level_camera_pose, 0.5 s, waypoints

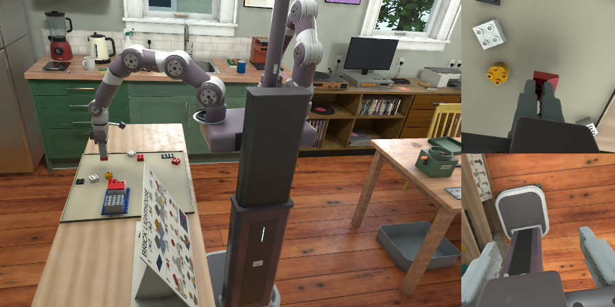R 238 563 1558, 0 100 0, 96 0 28, 94. L -502 771 1268, -2 100 0, -22 -1 97, 8. Base. Camera 866, 4 50 87, 100 -8 0
R559641640500600500596500528094 L374693567498600500478499597008 B500500500

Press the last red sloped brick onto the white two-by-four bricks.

R559641639500600500596500528094 L397685537499600500480500598000
